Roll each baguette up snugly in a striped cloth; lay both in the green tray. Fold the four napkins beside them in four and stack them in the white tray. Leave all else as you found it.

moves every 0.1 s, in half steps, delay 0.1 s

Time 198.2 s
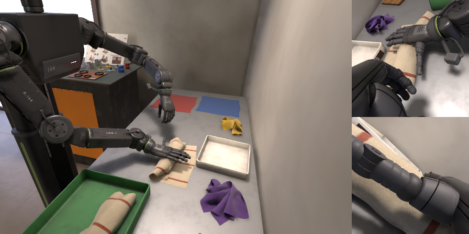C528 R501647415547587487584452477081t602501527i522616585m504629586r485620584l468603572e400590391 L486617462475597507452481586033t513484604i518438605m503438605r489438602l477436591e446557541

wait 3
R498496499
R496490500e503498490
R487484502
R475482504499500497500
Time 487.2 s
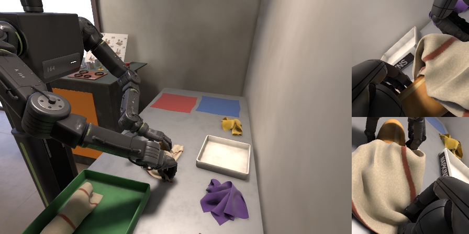C528 R493641393501600502557498582000t512529605i518542605m505542606r489538602l477540592e418560361 L488638425529596496405529513055t512495604i518429605m503427605r489427602l477425592e440582502

Lt501488500m500503500r500501500
Lt502474497i500512499m500507499r500503500l500501500
Lt503462491i499519497m500510498r500505500
Lt503462490i499521497m500510498
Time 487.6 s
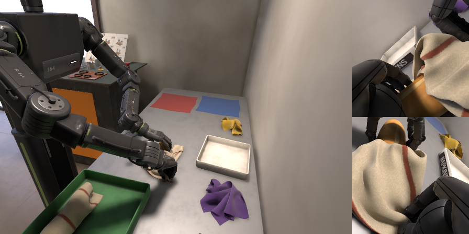C528 R493641393501600502557498582000t512529605i518542605m505542606r489538602l477540592e418560361 L487638425529596496405529513051t512492604i518428605m503429605r489428602l477427592e440582502

Li499522497m500511498
Lt503463489i499523496m501512498r501505500
Li499524496
Lt503463489m501513498
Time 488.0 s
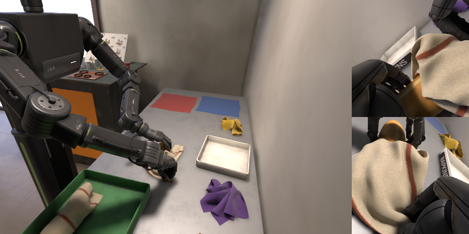C528 R493641393501600502557498582000t512529605i518542605m505542606r489538602l477540592e418560361 L488638425529596496405529513048t512490604i518428605m503430605r489429602l478429593e440582502

hold
Lt503462488i500524496
hold
hold
hold
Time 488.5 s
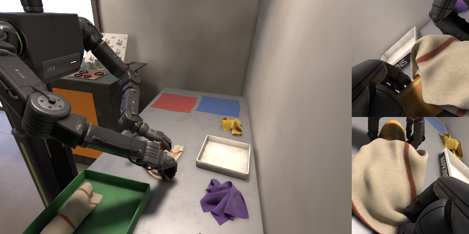C528 R493641393501600502557498582000t512529605i518542605m505542606r489538602l477540592e418560361 L488638425529596496405529513048t513490604i518428605m503430605r490429602l477428593e440582502

Lt503462488
hold
hold
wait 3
Lr500505499
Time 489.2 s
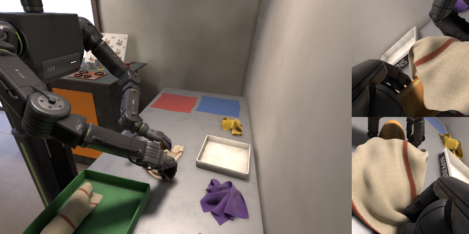C528 R493641393501600502557498582000t512529605i518542605m505542606r489538602l477540592e418560361 L488638425529596496405529513048t513490604i518428605m503430605r490429602l477428593e439582502

hold
Li499525496
hold
hold
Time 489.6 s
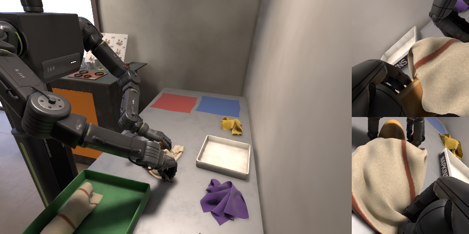C528 R493641393501600502557498582000t512529605i518542605m505542606r489538602l477540592e418560361 L488638425529596496405529513048t513490604i518428605m503430605r489429602l477427592e439582502

hold
Ll500499500
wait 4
L499498502
L500498504
L499498509
